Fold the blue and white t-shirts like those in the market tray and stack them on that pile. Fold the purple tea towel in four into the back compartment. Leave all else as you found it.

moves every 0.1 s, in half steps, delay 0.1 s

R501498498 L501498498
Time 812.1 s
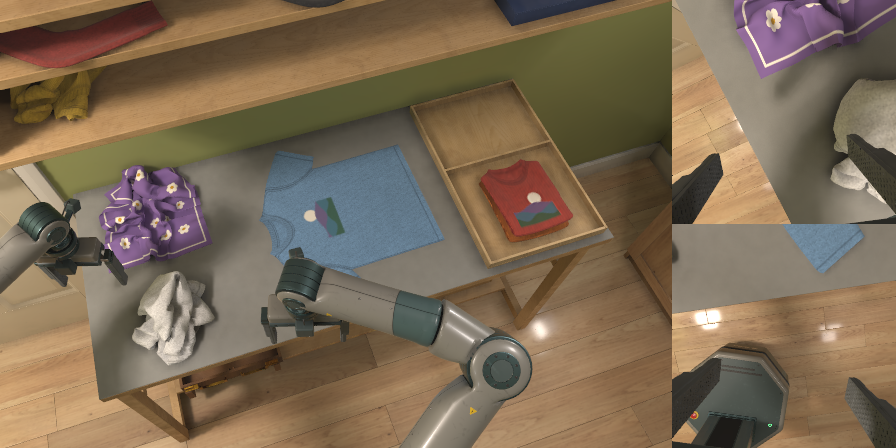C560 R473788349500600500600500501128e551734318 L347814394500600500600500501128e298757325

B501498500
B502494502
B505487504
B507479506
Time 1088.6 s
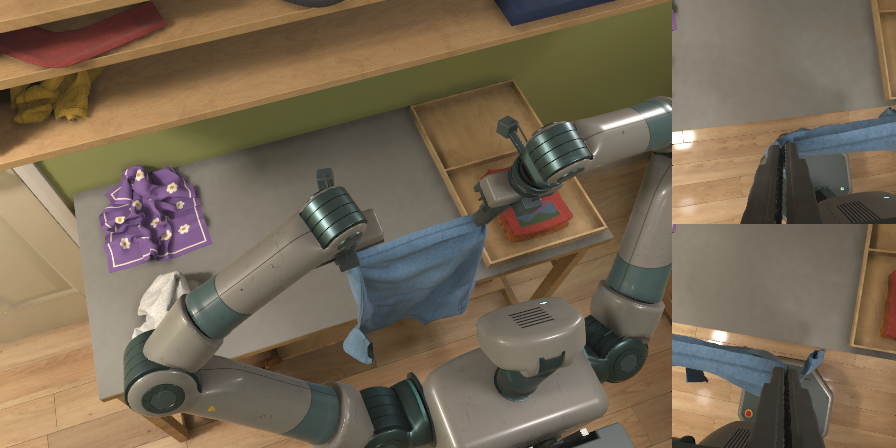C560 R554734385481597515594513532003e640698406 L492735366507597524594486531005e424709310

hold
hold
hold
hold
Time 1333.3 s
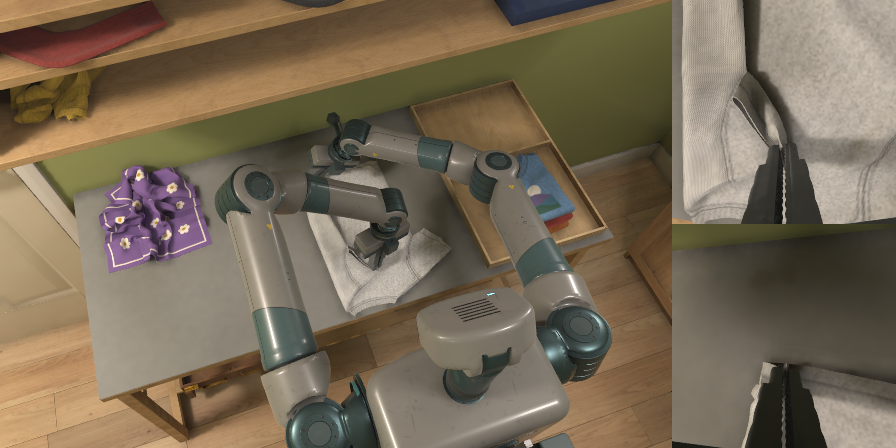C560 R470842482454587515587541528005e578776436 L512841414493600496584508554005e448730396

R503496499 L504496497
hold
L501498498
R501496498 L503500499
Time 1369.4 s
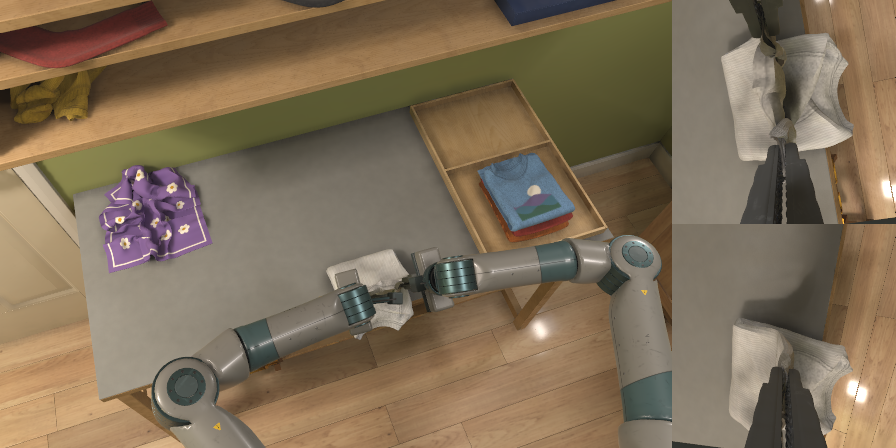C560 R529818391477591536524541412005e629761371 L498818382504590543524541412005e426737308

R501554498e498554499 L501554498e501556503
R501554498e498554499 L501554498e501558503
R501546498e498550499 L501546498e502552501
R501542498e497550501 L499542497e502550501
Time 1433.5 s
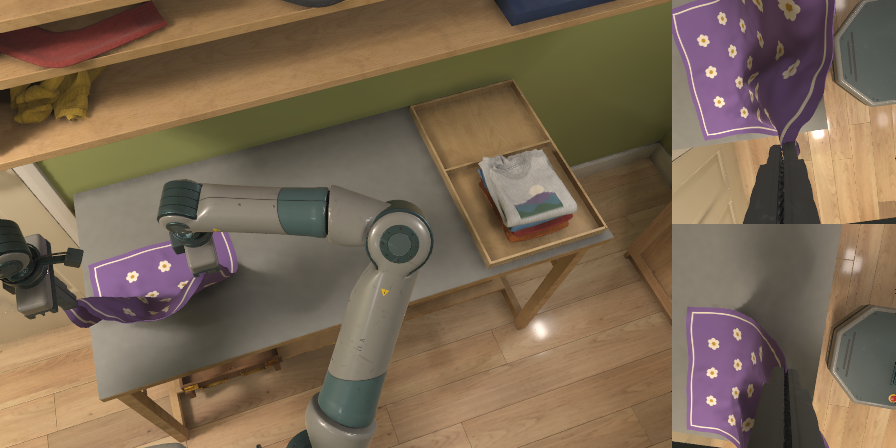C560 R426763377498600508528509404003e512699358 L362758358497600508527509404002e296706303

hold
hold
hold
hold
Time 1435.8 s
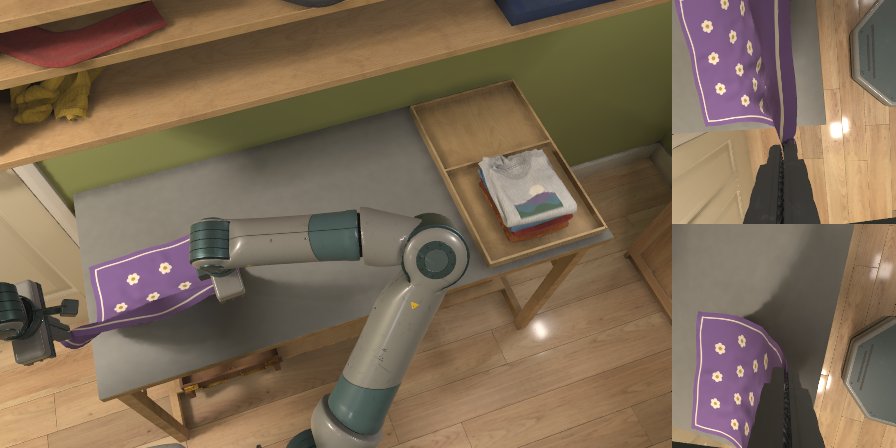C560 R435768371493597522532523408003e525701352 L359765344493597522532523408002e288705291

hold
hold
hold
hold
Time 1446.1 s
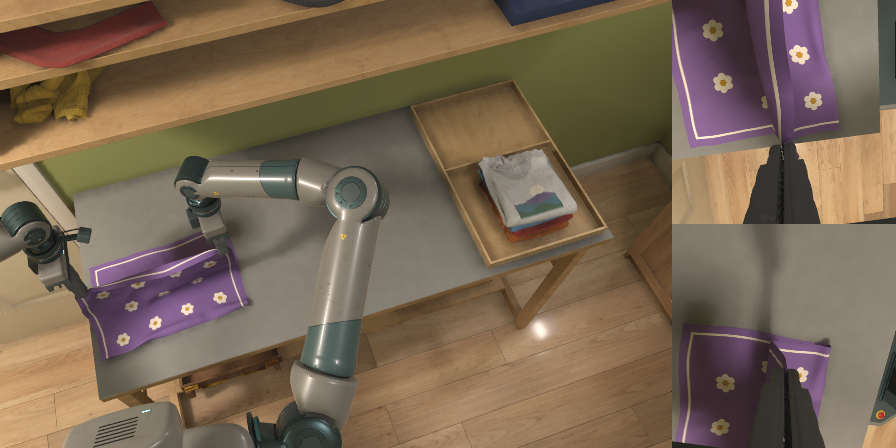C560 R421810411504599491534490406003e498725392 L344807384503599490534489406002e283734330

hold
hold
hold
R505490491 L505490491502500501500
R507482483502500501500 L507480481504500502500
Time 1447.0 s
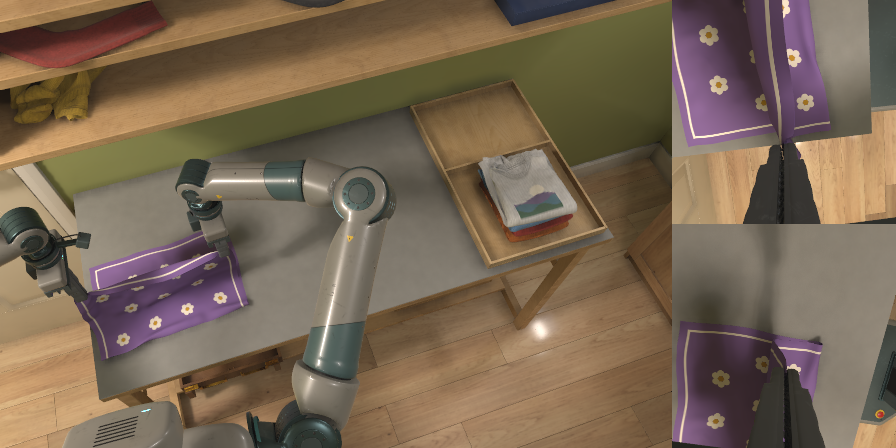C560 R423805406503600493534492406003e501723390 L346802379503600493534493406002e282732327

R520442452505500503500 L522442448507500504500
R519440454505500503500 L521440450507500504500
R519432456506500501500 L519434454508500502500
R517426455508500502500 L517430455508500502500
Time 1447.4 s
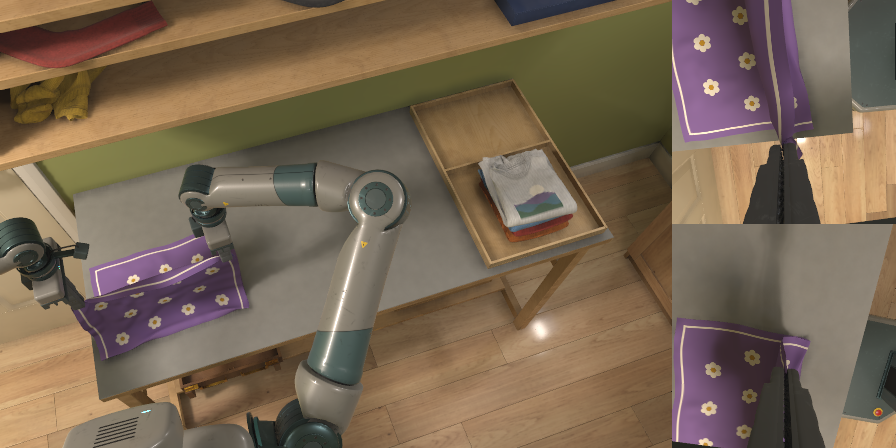C560 R426794398501600497534497406003e509715383 L350792370501600498534498406002e281723321

R517426455508500502500 L515432454508500502500
R518434453510500503500e528464463 L516438452507500504500e505458469
R520456448510500503500e532472465 L520458448507500504500e504462471
R523480442510500503500e534480468 L523478442509500505500
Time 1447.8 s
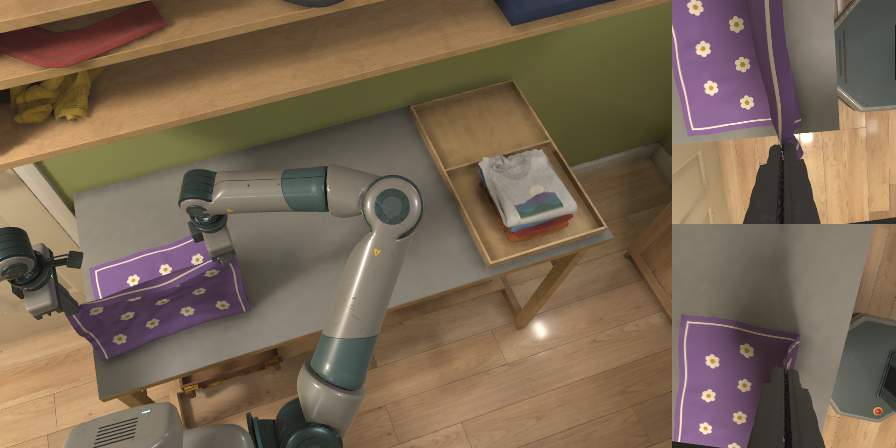C560 R429783391499600503534503406003e514709377 L352782363499600503534503406002e282716315

R525504439507500504500e533490476 L525498439510500503500
R521522441507500504500 L521514441508500502500
R516542456502500501500 L516534456
R509556473498500499500 L508550475498500499500
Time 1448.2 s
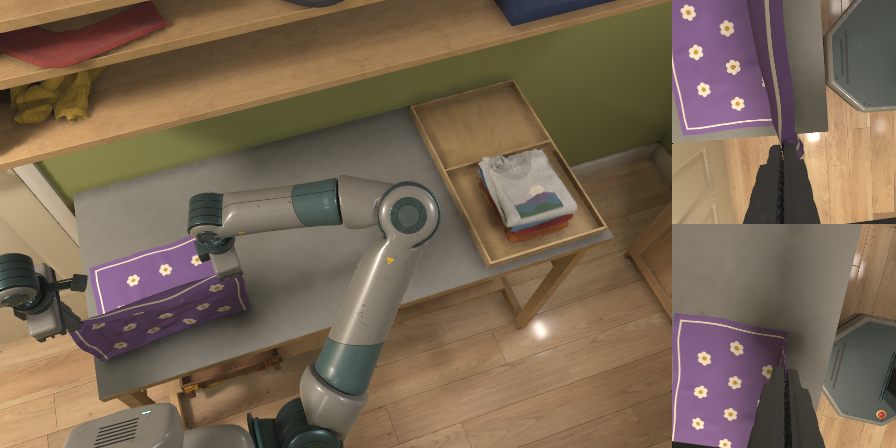C560 R433786382497600507534508406003e518708373 L356783354497600508534509406002e281713312

R498556504492500498500 L497550505492500498500
R488544532490500497500 L488542532488500496500
R479532557488500496500 L479532557487500495500
R475524570488500496500e457526536 L474526568487500495500
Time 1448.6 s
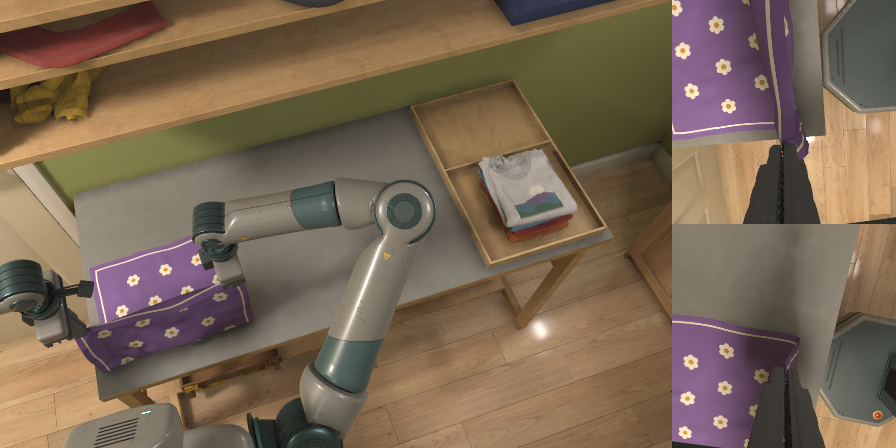C560 R431794385499600502534502406003e516713378 L355791357499600503534503406002e280719316

R473522574491500495500 L473524574488500496500e501532532
R473522569493500496500 L472522571493500496500
R476524564495500497500 L474524568495500497500
R478526560495500497500 L476526564496500498500
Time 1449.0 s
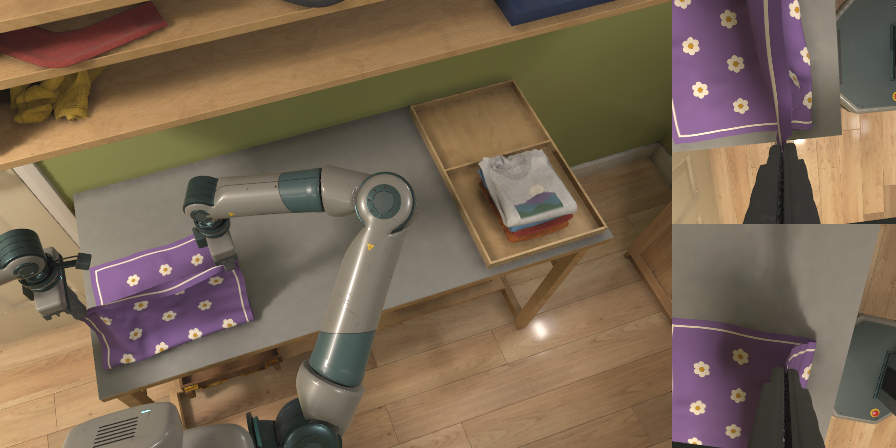C560 R427798397501600496534496406003e509716384 L350795369502600497534496406002e281724321

R479530559495500497500 L477532562495500497500
R479536557495500497500 L478538560494500499500
R480544552495500497500 L479546554494500499500
R482550547494500499500 L481550549494500499500
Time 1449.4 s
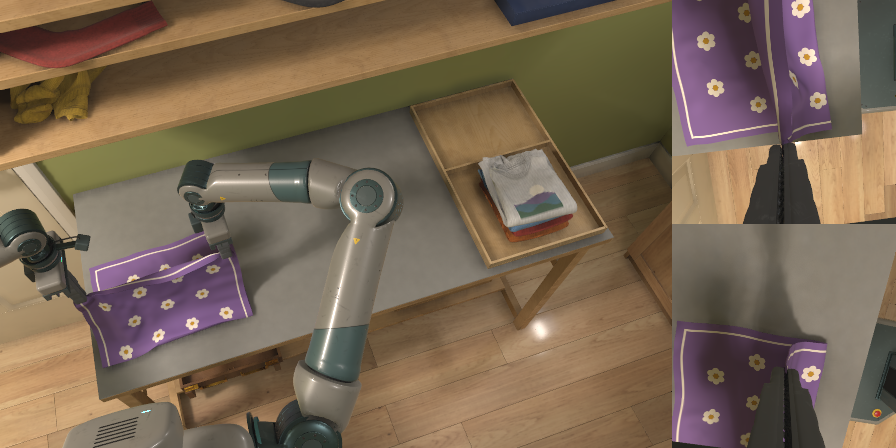C560 R424803406503600492534492406003e503721389 L347801380503600493534492406002e282730327

R485546537 L484544539
R491536527498500499500e475524518 L489536530498500499500e507524522
R494522515e481512510 L494522515e505512512
Re488504505
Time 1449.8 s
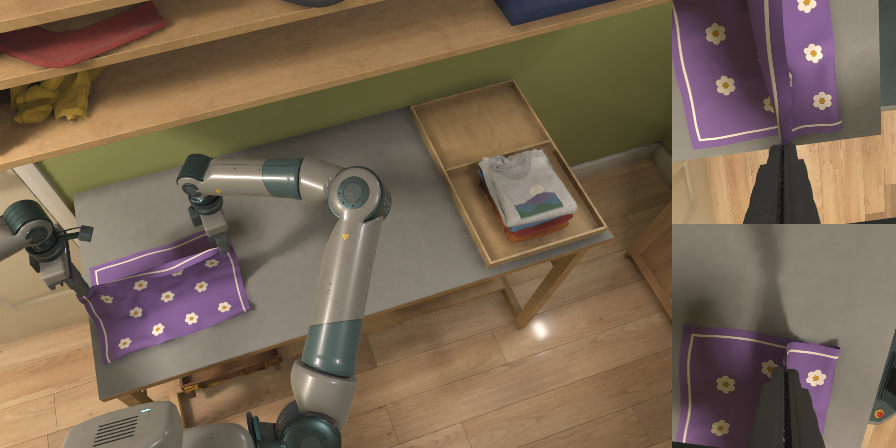C560 R422810412504599490534489406003e499726392 L345808385503599490534490406002e283734331

R500502500500500500500 L500502500
hold
hold
R501498498
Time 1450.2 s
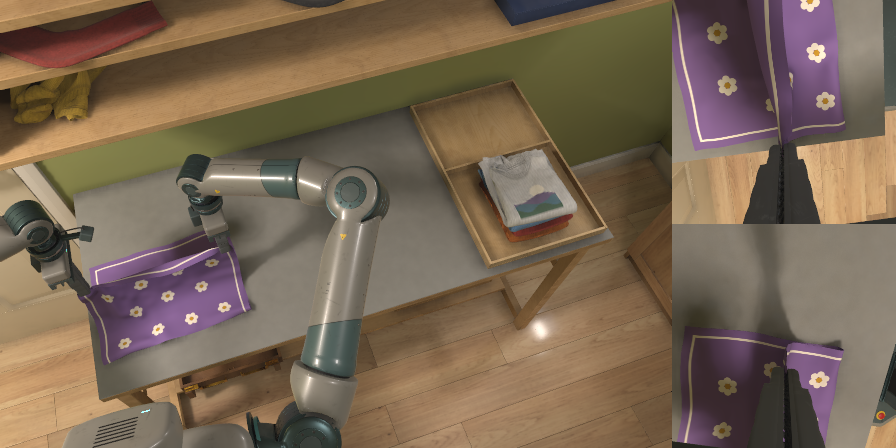C560 R422811412504599490534489406003e498726392 L345808386503600491534490406002e284734331

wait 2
R498502504 L498502504
R495508509498500499500 L495508509498500499500
R493518519 L492520520496500498500
R490526528496500498500 L490528528
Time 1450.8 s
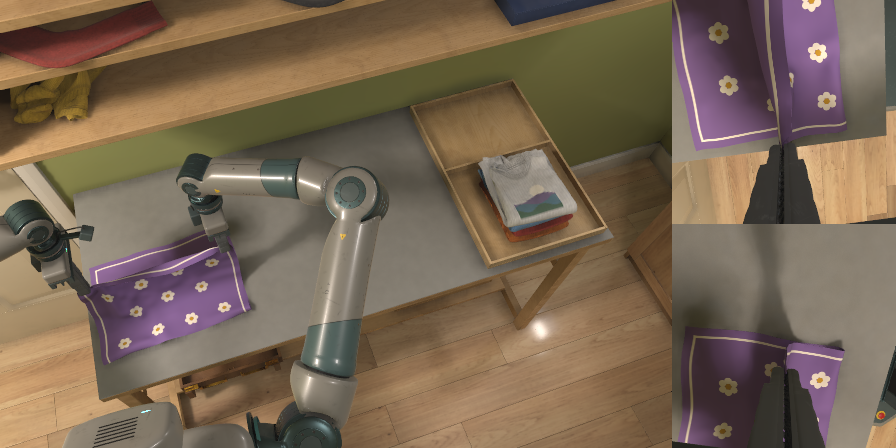C560 R421812413504599489534489407003e497727393 L344809387504599490534490406002e284735332

R487532534496500498500 L487534534496500498500
R487534534496500498500 L486536536496500498500
R488534532496500498500 L486536536496500498500
R488534532496500498500 L487536534495500497500
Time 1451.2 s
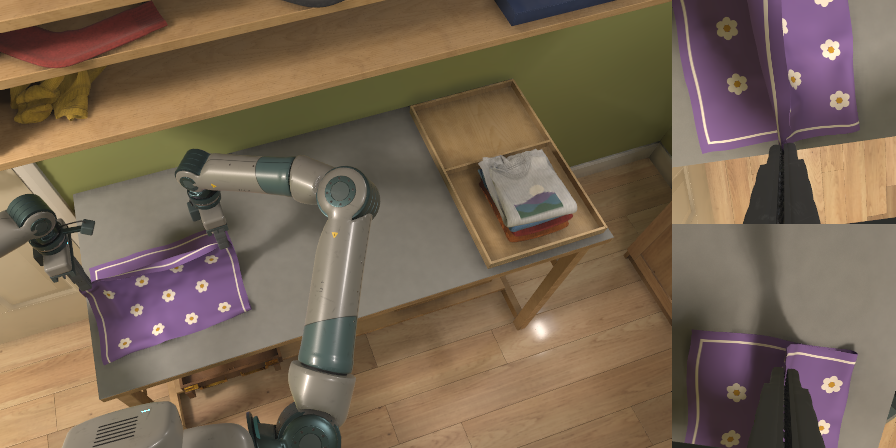C560 R419817419505599487534486407003e492732396 L342814392505599488534487407002e285740335

R488534532496500500500 L487536534495500497500
R488534532494500499500 L487536534494500499500
R488534532494500499500 L487536534494500499500
R489536530493500496500 L487536534492500498500e526528532
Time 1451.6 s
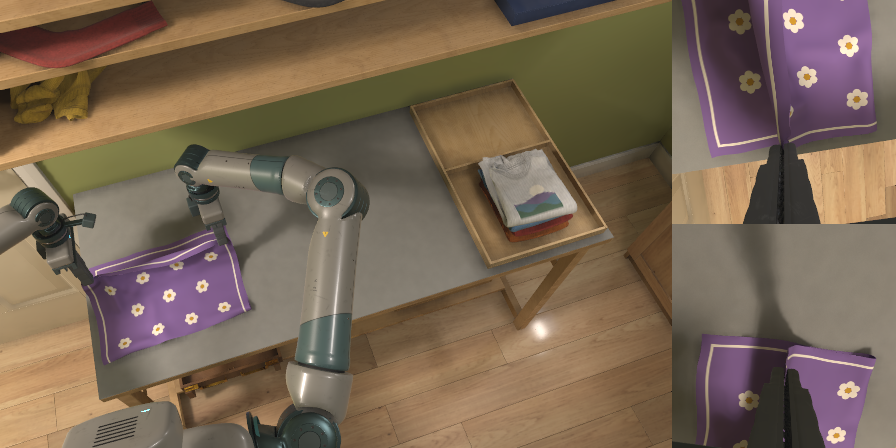C560 R417822424505599484534483407003e488737398 L340821398506599484533483407002e288745340

R487536529493500496500 L485538533493500496500
R488536528493500496500 L485538533493500496500
R488534528493500496500 L486538531492500498500
R488536528491500495500 L489538530492500498500
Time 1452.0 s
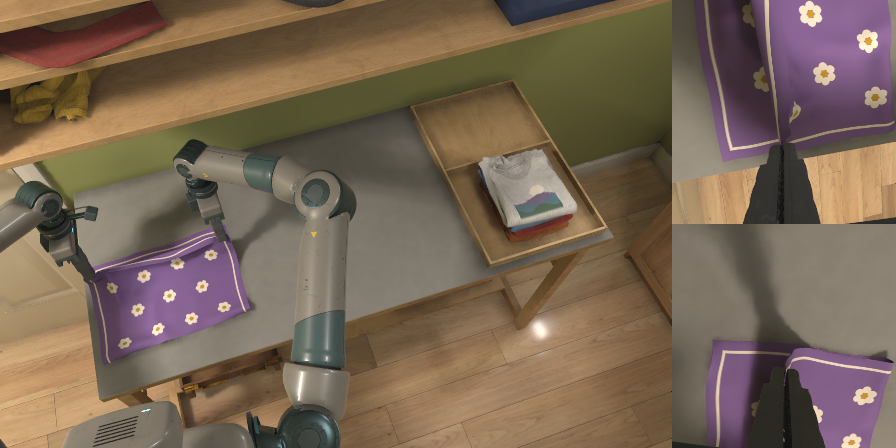C560 R415829429507598479533478408003e481743401 L338827404508598479533478408002e292750344

R489536526490500497500 L490540528490500497500
R490538524488500496500 L488540528490500497500
R491538522488500496500 L489542526488500496500
R490538520489500494500 L490540524488500496500
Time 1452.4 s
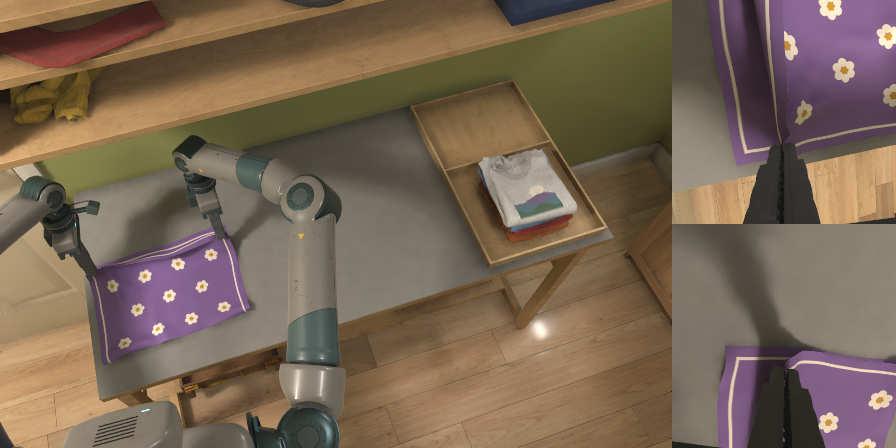C560 R413835434509596473533472410003e473750402 L336834409510596474532472410002e297756349

R492532516491500495500 L491536518490500497500
R494524512493500496500 L494528512493500496500
R497512505
L499506502
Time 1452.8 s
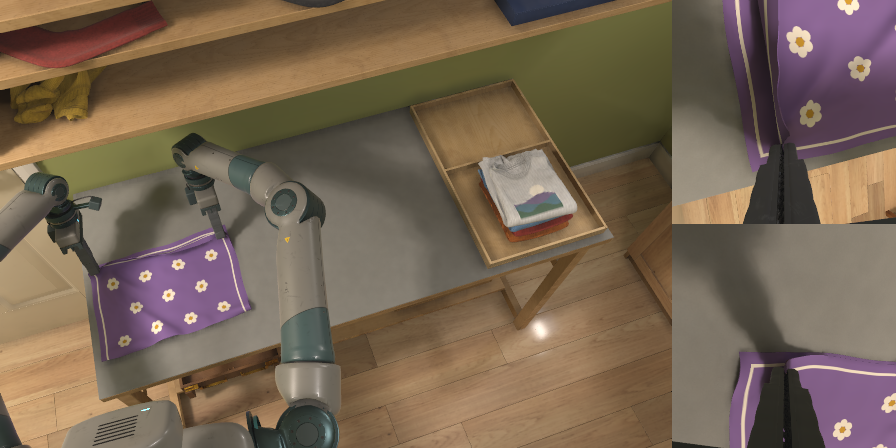C560 R412840437511594468532466412003e466756403 L334840412512594468532466412002e302762353

hold
hold
hold
hold
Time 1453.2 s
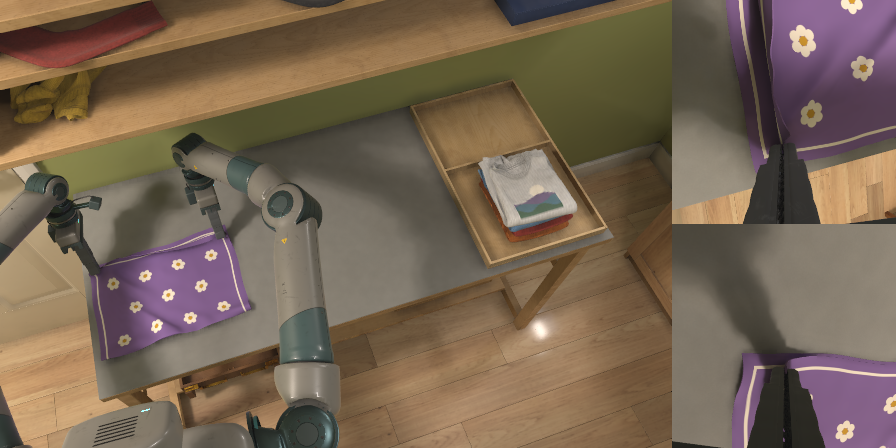C560 R412841437511594468532466412003e466756403 L334840413512594468532466412002e302762353

R499504502505500503500e496498500 L499504497507500504500
R497510505512500504510 L498512499512500506509e488494492
R495514513523500508509 L495516502521500511500e474486480
R492514520530500511527 L495516506529500513528e466482474
R490512528536500514500 L492514516534500513500e466484474
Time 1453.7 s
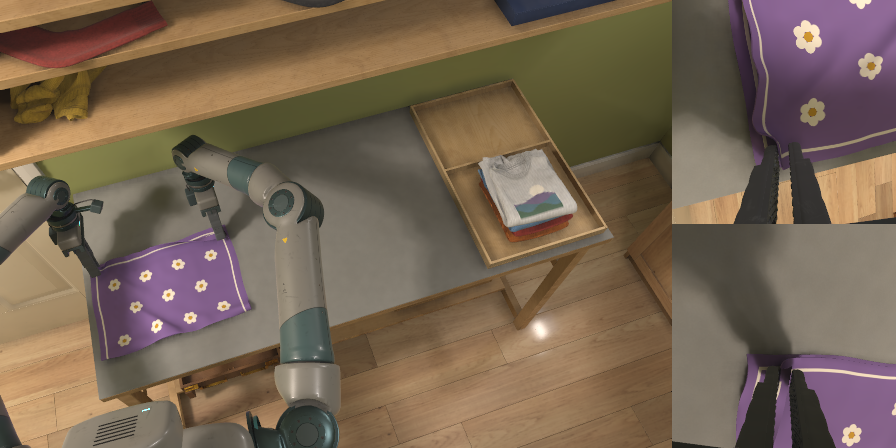C560 R411843439510596475533473409012e469753403 L334842413508596475533473409025e298759350

R488508532534500513520 L491510527535500511510e474486480
R487506534529500513500 L489506535528500510500
R486504536524500510500 L487504538523500508500
R485502537517500507500 L485502537517500507500
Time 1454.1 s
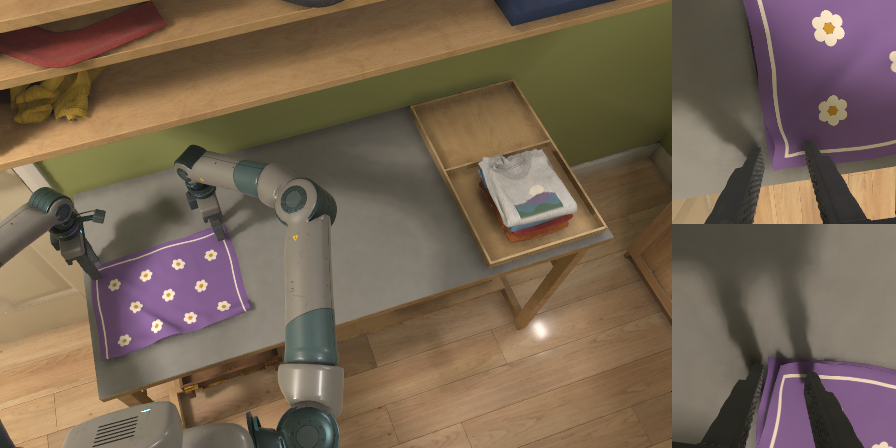C560 R409844444503600493534492406043e475750402 L332844417502600492534492406042e294757348

R487500538512500504500 L485500537513500505500
R484496539507500504500 L485496537
R485494537 L485494537
R489488530504500502500 L489488530504500502500
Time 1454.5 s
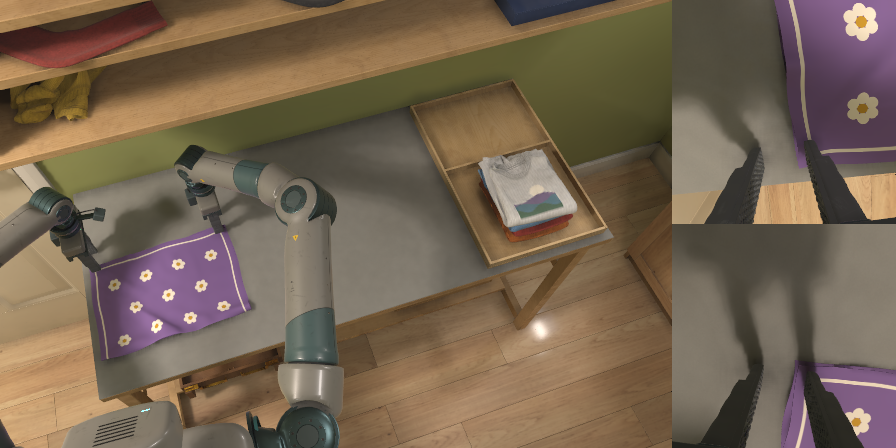C560 R407844451500600499534499406043e472752403 L330844424500600499534499406042e296758349

R492484520 L493482521
R497474510504500500500 L497474510504500502500
R499468502 L498466504504500502500
R501458498505500503500 L501460498504500500500e498480495
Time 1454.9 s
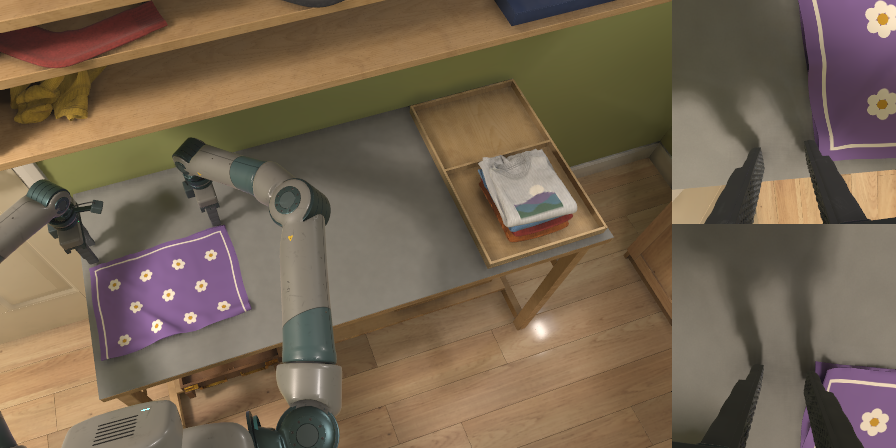C560 R405842454500600500534500406043e471751403 L328842428499600500534501406042e297757349

R502454496 L502456496504500500500e500472496
R502456496504500502500 L502458496504500502500e501472494
R503464495 L502464496504500502500e500482496
L502476496
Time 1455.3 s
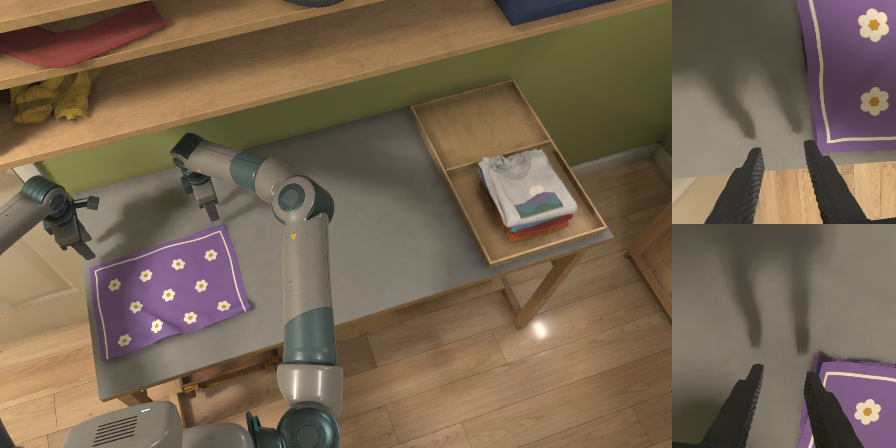C560 R406835454499600503534503406043e473747402 L328835428499600503534503406042e296752348

hold
hold
hold
R491494491502494501500 L502494488500494500500
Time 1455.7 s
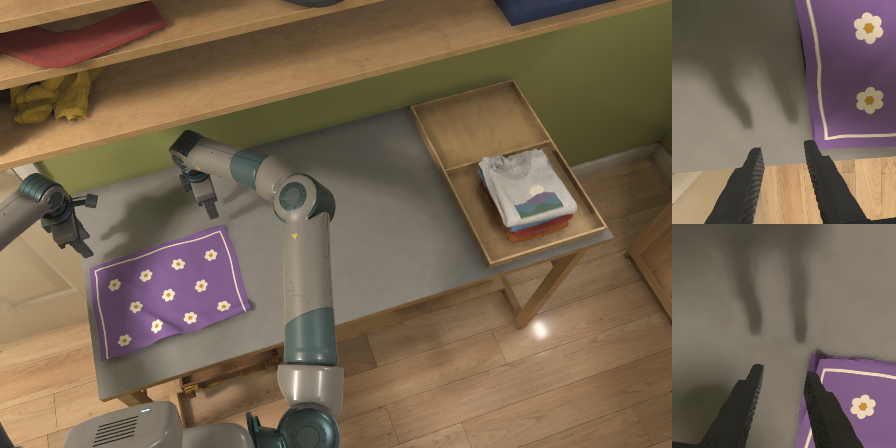C560 R406834454499600503534503406043e473746402 L328833427498600503534504406042e296751348

R481488484503488499500 L507490474500488500500
R463482472503476499500 L510482455498476499500
R450476463503468499500 L514478442498468499500
R441476458503460499500 L515476431497460496500
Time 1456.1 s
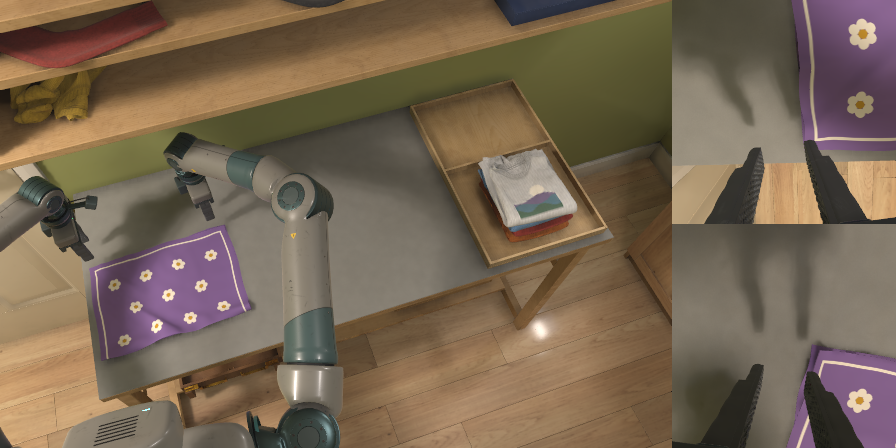C560 R401832451499600504544504410043e471744401 L330831422498600503544503410042e293749345

R437476456504458497500 L519478429497458496500e475474471
R435480455504458497500 L519480429497458496500
R435482455505458498500e452490493 L518482431496458498500
R435486455504458500500e452490493 L520486431496458498500
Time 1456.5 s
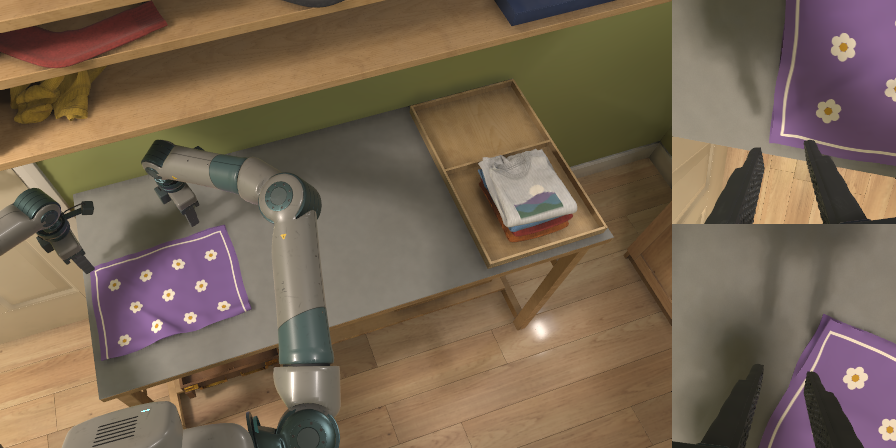C560 R390828444499600506563505423043e465742400 L332828411499600502563502423042e288744339

R434490457503458499500e450496492 L520488431496458498500
R434494459503458499500 L520494431496458498500
R434496459501458498500 L522496432498458499500
R434500459501458498500 L521500434498458499500
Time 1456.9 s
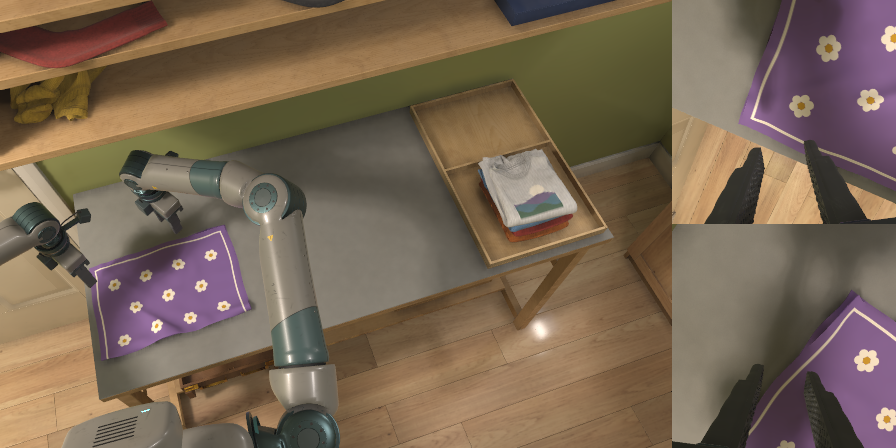C560 R379827438498600507580506440043e457741399 L335827400500600501580501440042e284741334

R434500459499458497500 L522500435498458499500
R434504459499458497500 L522502437498458499500
R431504460499458497500 L523502438498458499500e490488484
R430506461501458498500 L523506438498458499500e490488484
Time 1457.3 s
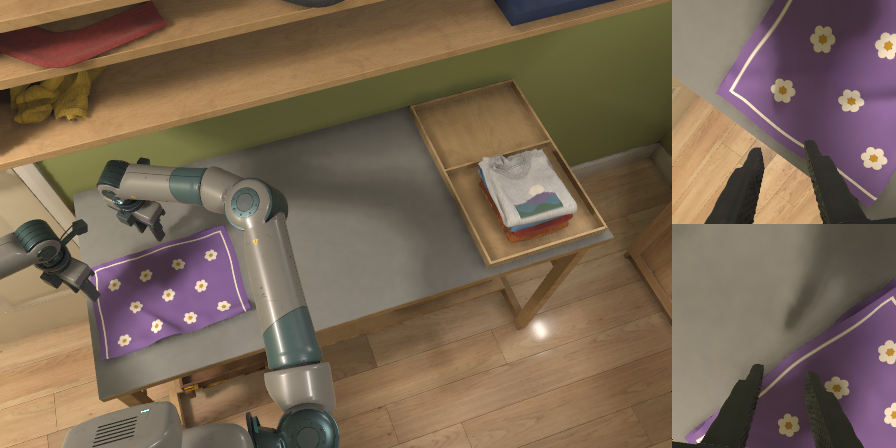C560 R368828431498600506592504460043e448743398 L338828390500600500592500461042e281739330

R431506460501458498500 L523506438500458500500
R433508461501458498500 L523508438500458500500
R430508461501458498500 L525508439500458500500
R429510463501458498500 L524510440498458499500
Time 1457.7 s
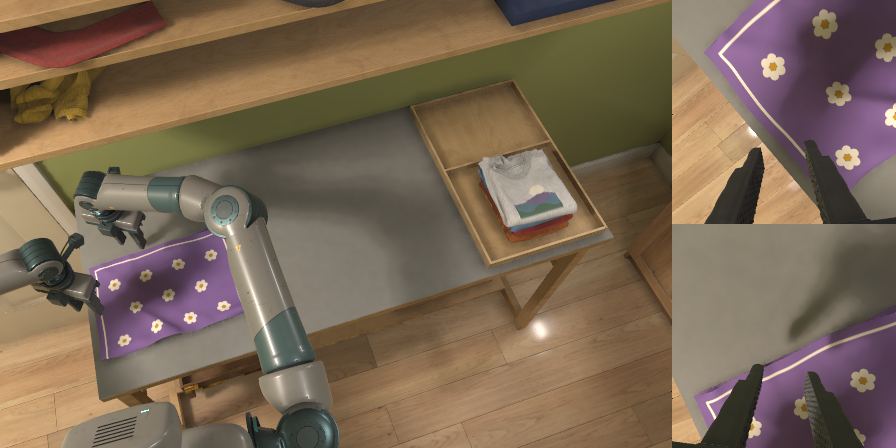C560 R357829425499600506599502483043e437746395 L341829380500600500599500483042e280737328

R429512463499458497500 L524512440498456499500
R429518463499458497500 L524516440499458497500e496496491
R427524462497458496500 L523522438501458498500e495500493
R426536464496458495500 L525536439501458498500e493508496
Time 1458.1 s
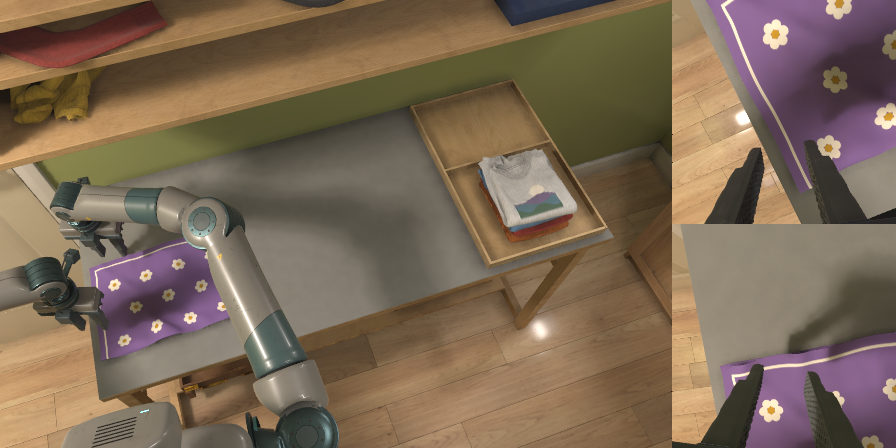C560 R344832420499600505600501507043e426751391 L345832371500600500600500507042e279736326

R426548464494460495500 L524548440499460497500
R436550471496466495500 L521550450499466497500
R451542477496474498500 L516540461499474497500
R473524486498484499500 L511524474
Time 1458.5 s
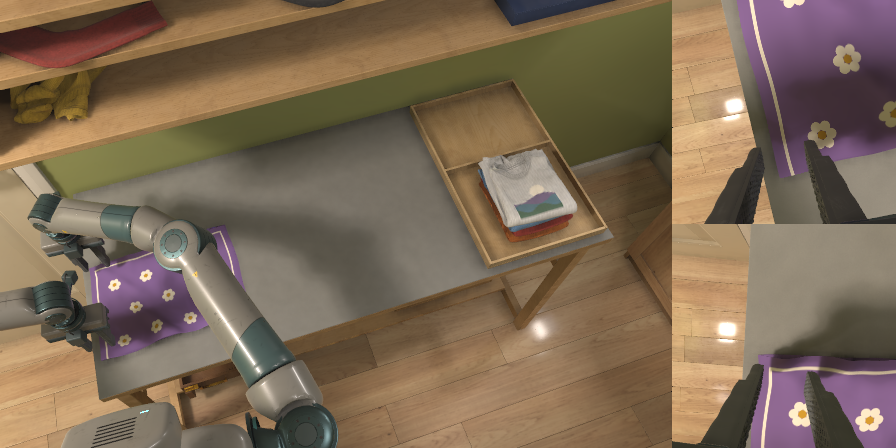C560 R334839416501600501597498525043e414758385 L348839363501600501597499526042e278738326

L509510487500492500500
L505502496
hold
hold
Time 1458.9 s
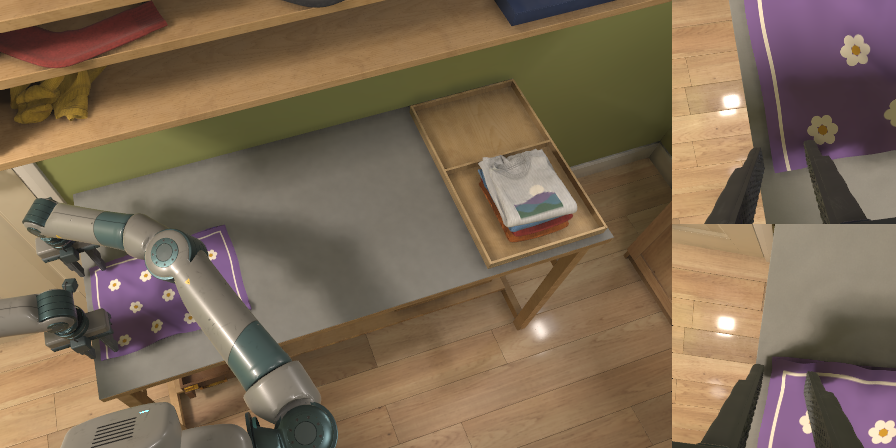C560 R332842415502600501595498530043e409762382 L349841361501600501595498531042e278740327

hold
R501502498 L503502499
R504506497 L503506499
R504510497 L504510500
R505512498 L503512499
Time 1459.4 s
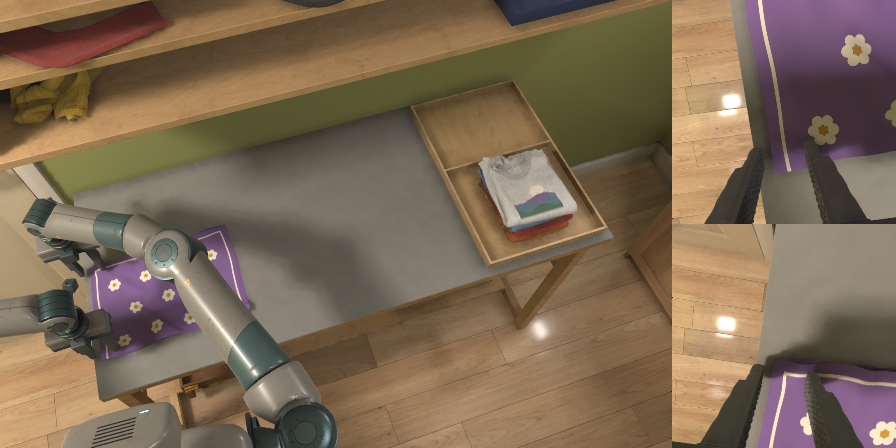C560 R331842415502600501595498530043e409763382 L348842361501600501595498531042e278741327

R505512498 L504514500
R505512498500498500500 L503514499
hold
hold
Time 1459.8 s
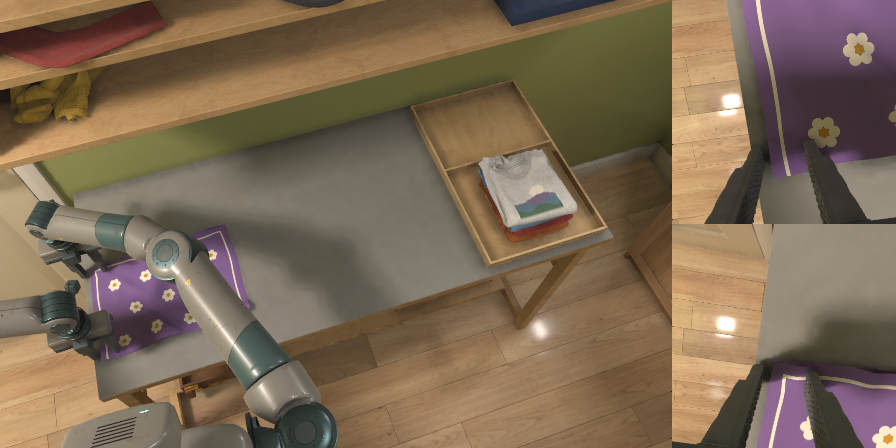C560 R332845415502600501595498531043e409764382 L349845361501600500595498531042e278743328

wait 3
R504498497
R506498497
hold
hold
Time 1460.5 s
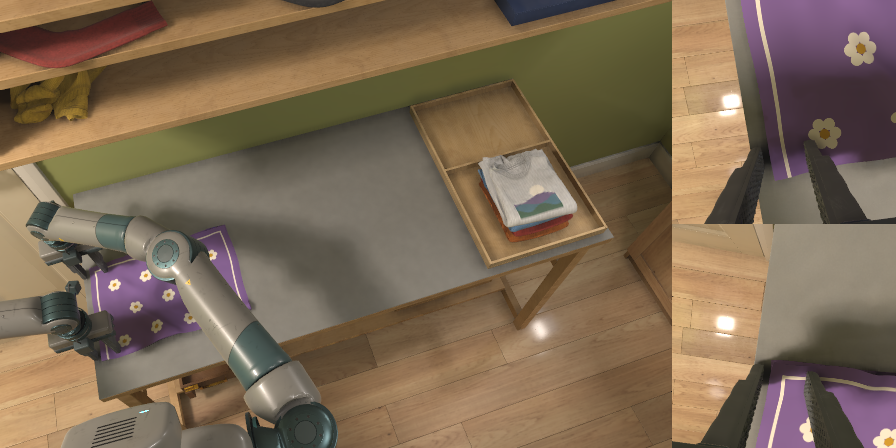C560 R332845415502600501595498531043e410764383 L349845361501600501595498531042e278743328

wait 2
L503500499
R504500497500502500500 L503502499
R504504497 L504504500
R502506496 L503504499
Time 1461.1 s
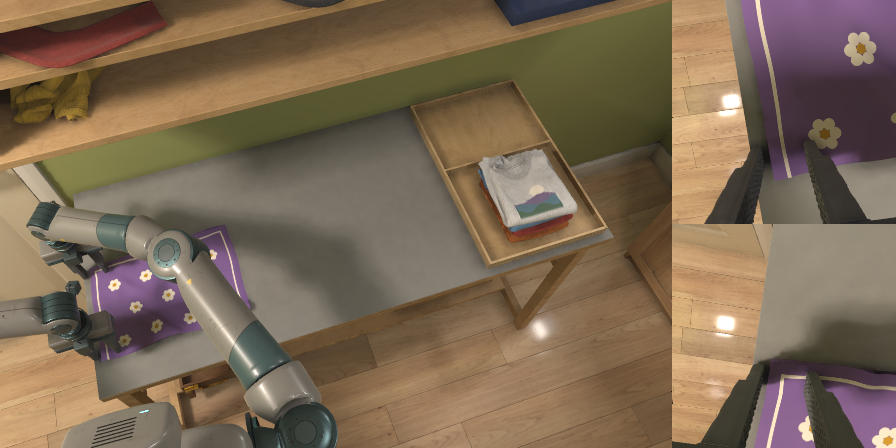C560 R332845414502600501595498531043e410764383 L349845361501600501595498531042e278743328

R501508498 L503504499
R502508496 L503504499501500498500
R504508497 L503506499
hold
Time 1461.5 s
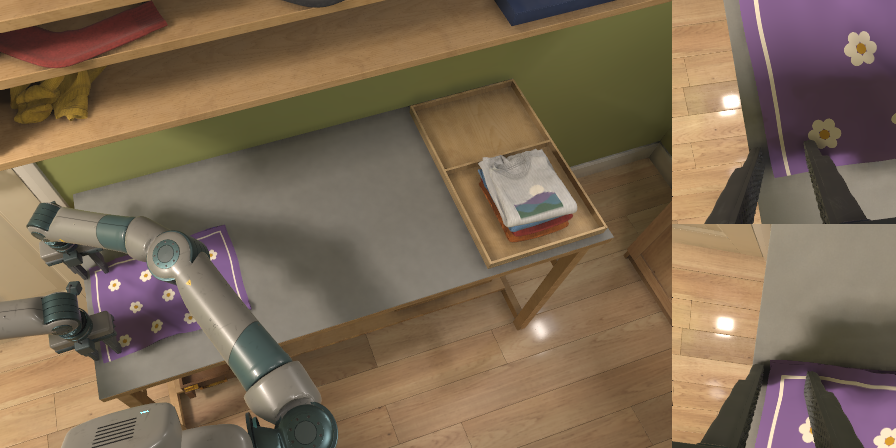C560 R332846414502600501595498530043e409764382 L349846361502600501595498531042e278743328

R503506499 L503504499
hold
hold
hold
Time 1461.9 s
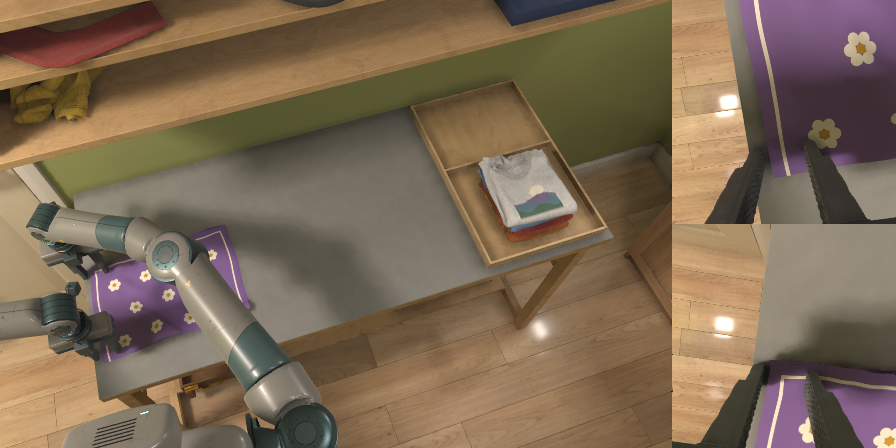C560 R332846415502600501595497530043e409765382 L349846361503600501595497531042e277744328

hold
R502506496497498501500 L500502500497500501500
hold
R502504496
R504504497500500500494 L503504499499502502495
R505504498 L506504501500500500500
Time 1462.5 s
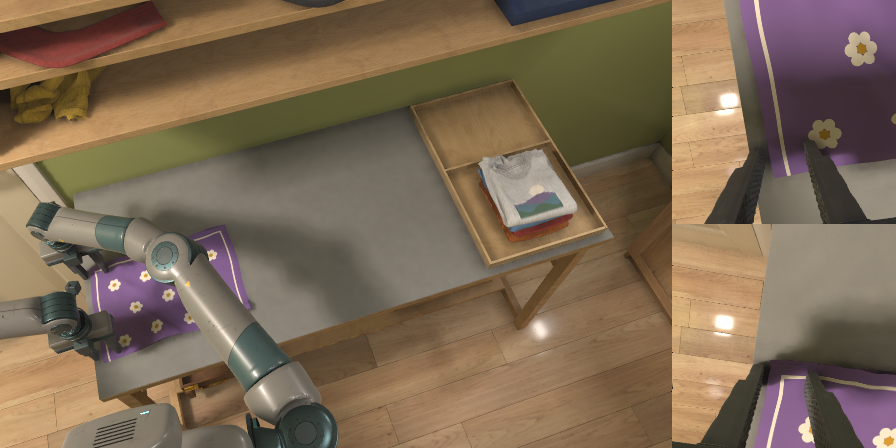C560 R332846414502600500595497531043e408765382 L349846361503600500595497531042e277744328

R509506500500500500488 L508504502500500500494
R509504500 L510504503501500498500
R511504501498500499494 L508504502501500498494
R512504502499500497500 L512502502
